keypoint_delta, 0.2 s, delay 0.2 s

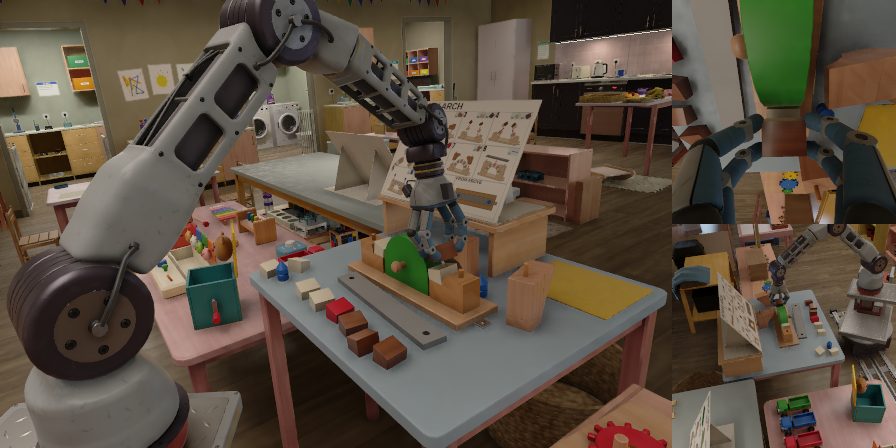R 186 347 837, 10 98 -17, 85 0 52, 42, tips 18 -29 146, 18 29 146, -18 29 146, -18 -29 146. Base. Camera 472, -3 31 95, 100 9 0

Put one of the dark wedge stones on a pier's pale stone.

R498505501514500507489500492t500513496i500481494m500480494r500520494 B500500500
